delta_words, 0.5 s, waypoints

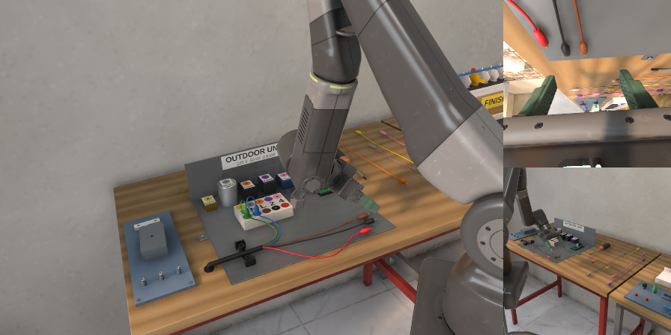R 207 491 753, 65 71 28, -39 0 92, 80. Base. Camera 1333, -4 46 89, 100 10 0

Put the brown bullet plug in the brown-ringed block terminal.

R down 42 near 1 tipaway 0 close 60 B500500500
